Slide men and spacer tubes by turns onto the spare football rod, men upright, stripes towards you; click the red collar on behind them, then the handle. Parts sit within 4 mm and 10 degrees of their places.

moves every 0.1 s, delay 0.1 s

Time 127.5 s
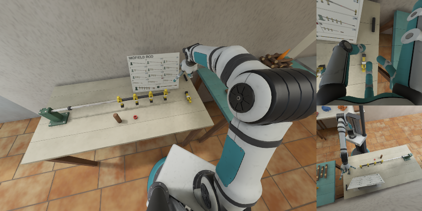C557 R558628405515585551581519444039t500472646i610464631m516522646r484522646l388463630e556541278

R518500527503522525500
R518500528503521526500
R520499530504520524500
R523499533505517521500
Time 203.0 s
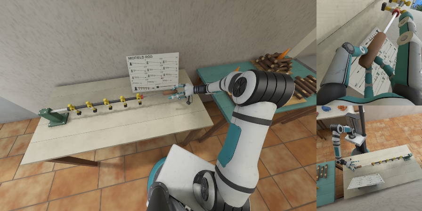C557 R534656380414543527487430570026t500480645i594469644m510518644r485517646l411471645e572556294

hold
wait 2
R494501498
R500501499
R501501500
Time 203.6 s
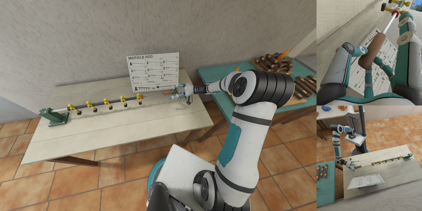C557 R535656380413542526487429570026t500480645i594469644m509518644r485517646l411471645e572556294

R501500500
R502500500
R503500500
R504500500
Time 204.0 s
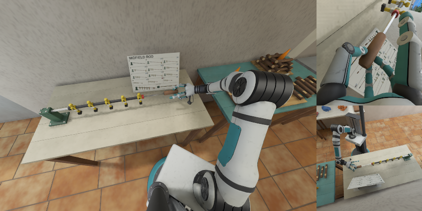C557 R536656380413542526487430570026t500480645i594469644m510518644r486518646l411471645e574557295

Rt500525484r514480486
hold
hold
R505500500m488480486
hold
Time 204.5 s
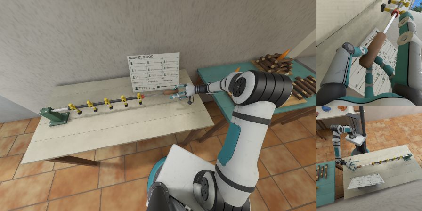C557 R536656381413542525487430570026t500480645i594469644m510519645r486518646l411471645e575557296

hold
R501499499500500500500
hold
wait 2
R500499499500500500500
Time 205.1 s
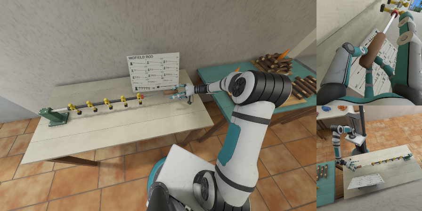C557 R536656380412541525487430571026t500480645i594469644m510518645r486518646l411471645e574557296

hold
hold
Rt501524484m487481486r513480486
R500499499500500500500
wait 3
Rt501520488m489484490r511483490
Rt500508496m496494497r504493497
Rt500499500m501500500r500500501
Rm501501500r500501500
hold
Rt500500499m501501500r499501499
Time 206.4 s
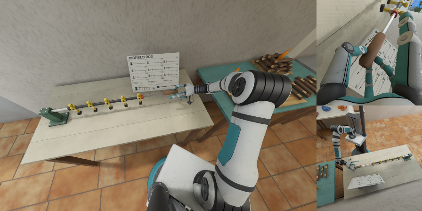C557 R536656380412541524487431571030t500478645i594469644m510520645r485519647l411471645e574557296

Rt500498500m501502500r498502499
Rt500492500i505498497m505506500r496506499l493498496
Rt500486501i510497493m510510501r495508500l487496492
Ri510497493m509508502r495509501l484495490
Rt500492501i509497493m507505502l487496491
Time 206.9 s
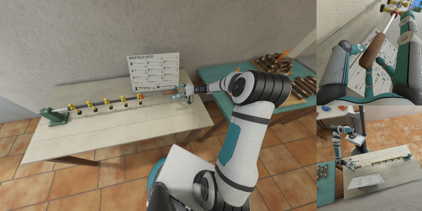C557 R536656380412541524487431571042t500471645i597468641m515525645r482524645l406469643e574557296

Ri511497491m503502501l490497492
R502498499501501500500i509497493l492497494
R510497500504505497500i507498494
R518495500506509494500l496499497
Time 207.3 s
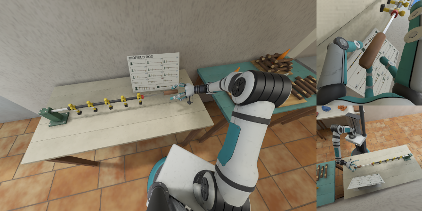C557 R536656380412541525487430571057t500463646i609465632m521529646r478530646l391465632e574557296

R519493498509513490500
R514492495511516486500l499500499
R511491492512517481500
R511490490512517476500
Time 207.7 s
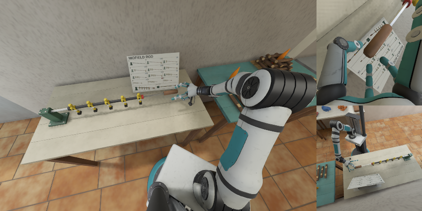C557 R543654381425548545489423563057t500463646i613464629m521530646r478530646l388464630e573548286

R511490489511516473500
R511490488508515471500l498499498
R511490488504512473500
R511490490501509476500
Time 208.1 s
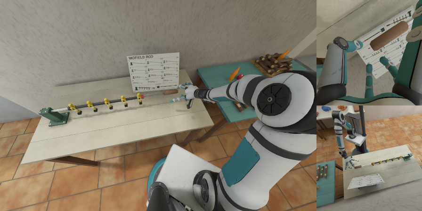C557 R548652378454559566476420555057t500463646i613464629m521530646r478530646l389464631e564536269

R511490492500507479500l499500499
R509491493498505483500
R508493493496504487500
R509493496496504489500
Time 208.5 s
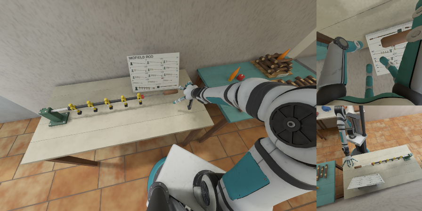C557 R554648374487569571456432559057t500463646i613464629m521530646r478530646l388464630e560532258

R510492497496504490500
R510493497496503492500l498499498
R510493498496502495500
R508494499495501498500
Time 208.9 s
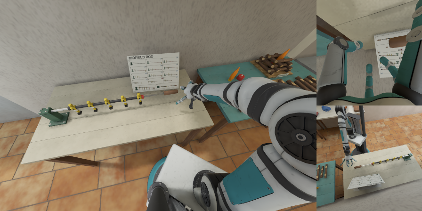C557 R558645373501574567450442565057t500463646i613464629m521530646r478530646l388464631e559531255

R507495499495500499500l500500499
R507495498495500499500
R510494499496501499500
R516493500495502500500l497499497
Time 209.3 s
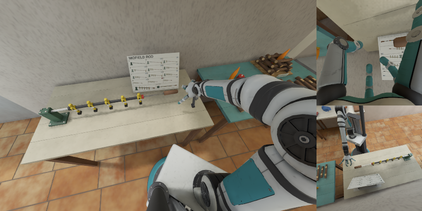C557 R561644372504579562450448569057t500463646i613464629m521530646r478530646l389464631e559531254

R521491501495502502500l496499496
R523489501497502502500l496499496
R521490499500503501500l496499496
R513494498
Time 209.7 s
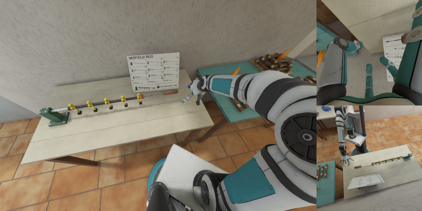C557 R569641373505582557452452574057t500463646i613464629m521530646r478530646l390465632e560531254

Rl496498496
hold
hold
hold
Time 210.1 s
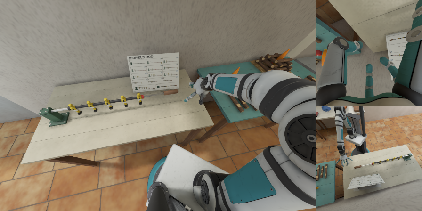C557 R572639373506582557454451574057t500463646i613464629m521530646r478530646l389464631e561530253

Rl499500499
R501499499l499500499
hold
hold
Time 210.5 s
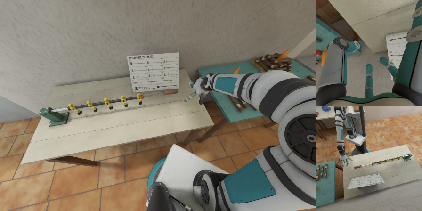C557 R572639373506582557454452574057t500463646i613464629m521530646r478530646l388464630e561530253

hold
hold
hold
hold
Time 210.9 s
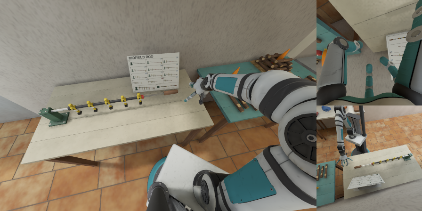C557 R572639373506582557454451574057t500463646i613464629m521530646r478530646l389464631e561530253

done
